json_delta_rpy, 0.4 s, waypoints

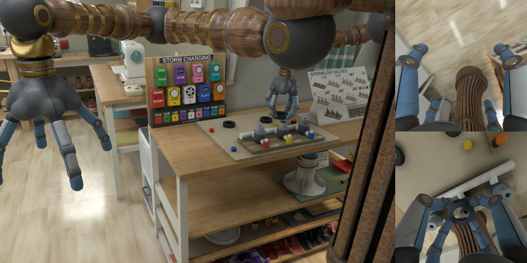R 498 -391 144, 1 -1 -100, -100 2 -1, 60, tips 0 -39 178, 40 0 179, 0 40 178, -40 0 178. L 375 624 327, 0 0 -100, 100 -1 0, 195, tips 0 110 179, 110 0 179, 0 -110 179, -110 0 179. Camera -231 768 639, 68 -60 -41, -66 -75 0

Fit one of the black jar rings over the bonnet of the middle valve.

{"right": {"position": {"x": -23.2, "y": 4.8, "z": -2.0}, "rotation": {"roll": 0.5, "pitch": 0.6, "yaw": 27.3}, "grip": 0.23, "thumb": {"thumb_x": 0.0, "thumb_y": 9.0, "thumb_z": -3.4}, "index": {"index_x": -13.2, "index_y": 0.1, "index_z": -4.7}, "middle": {"middle_x": -0.1, "middle_y": -13.4, "middle_z": -4.9}, "ring": {"ring_x": 12.8, "ring_y": -0.3, "ring_z": -4.8}}, "left": {"position": {"x": 0.5, "y": -0.1, "z": -0.1}}}
